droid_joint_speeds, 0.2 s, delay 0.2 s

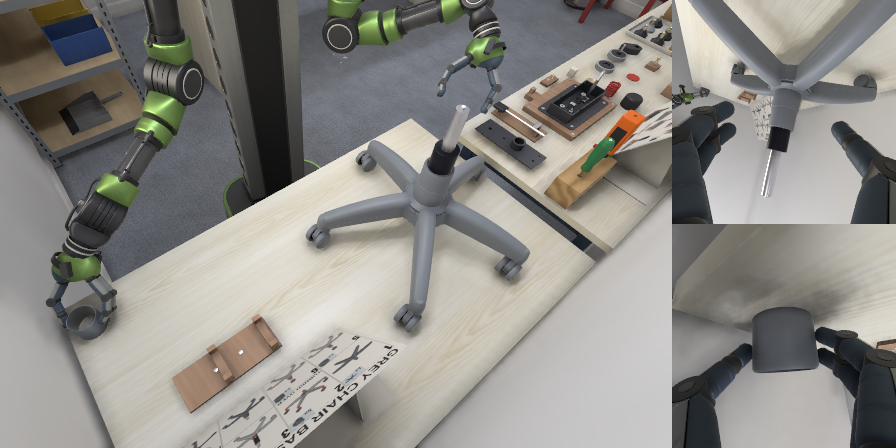R joints 48 4 72 -44 -24 -69, 475 -623 34, 71 -23 -67, 31 95 0, 59, tips 0 -38 146, 12 38 147, -12 38 147. L joints 50 -10 127 42 -81 -158, 421 353 276, 44 -63 -64, 74 66 -14, 95, tips 0 57 146, 12 -56 147, -12 -55 147. Torso joints 656. Base. Camera 967 -295 855, -49 28 -83, 44 90 4

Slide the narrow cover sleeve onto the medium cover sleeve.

[-0.08, -0.20, 0.73, 0.56, -0.44, -0.68, 0.67, 0.000, 0.033, -0.016, 0.000, -0.032, -0.011, 0.000, -0.032, -0.011, 0.00, 0.00, 0.00, 0.00, 0.00, 0.00, 0.24, 0.000, 0.000, 0.000, 0.000, 0.000, 0.000, 0.000, 0.000, 0.000, 0.000, 0.000, 0.000, 0.00]
